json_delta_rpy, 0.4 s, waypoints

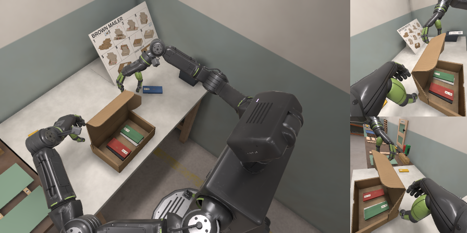R 586 -151 1018, -18 34 -92, 75 66 9, 50, tips 15 14 124, 21 80 126, 4 79 125, -13 80 122, -28 82 109. L 594 129 1017, -21 -32 -92, -71 70 -8, 50, tips 15 -14 124, 21 -79 125, 4 -79 125, -12 -80 121, -27 -82 109. Base. Camera 120 381 1883, 22 -52 -83, -83 -55 13

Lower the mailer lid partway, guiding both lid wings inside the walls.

{"right": {"position": {"x": -1.1, "y": 30.8, "z": -7.6}, "rotation": {"roll": -0.1, "pitch": 0.0, "yaw": 0.0}, "grip": 0.53, "thumb": {"thumb_x": -0.2, "thumb_y": 0.4, "thumb_z": -0.7}, "index": {"index_x": 0.0, "index_y": -0.2, "index_z": 0.0}, "middle": {"middle_x": 0.0, "middle_y": -0.2, "middle_z": 0.0}, "ring": {"ring_x": 0.0, "ring_y": 0.1, "ring_z": -0.7}, "little": {"little_x": -0.1, "little_y": -0.1, "little_z": 0.0}}, "left": {"position": {"x": -1.8, "y": -30.7, "z": -7.4}, "rotation": {"roll": 0.0, "pitch": 0.2, "yaw": 0.0}, "thumb": {"thumb_x": 0.1, "thumb_y": 0.7, "thumb_z": 0.2}, "index": {"index_x": 0.0, "index_y": -0.1, "index_z": 0.0}, "middle": {"middle_x": 0.0, "middle_y": 0.3, "middle_z": 0.5}, "ring": {"ring_x": -0.1, "ring_y": -0.1, "ring_z": 0.0}, "little": {"little_x": 0.5, "little_y": 0.4, "little_z": -0.6}}, "base": {"forward": -0.1, "left": 0.0, "turn_left": 0.0}}
